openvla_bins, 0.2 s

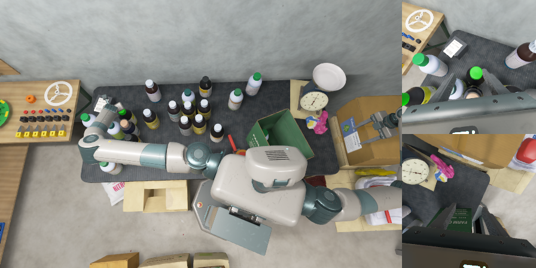R 865 7 1169, -15 36 92, 21 92 -32, 80. L -559 -154 1401, -27 -13 95, 83 -53 16, 82. Base. Camera 2279, -2 -32 -95

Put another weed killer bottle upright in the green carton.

128 128 128 128 128 128 159 135 119 150 128 130 132 163 128 128 128
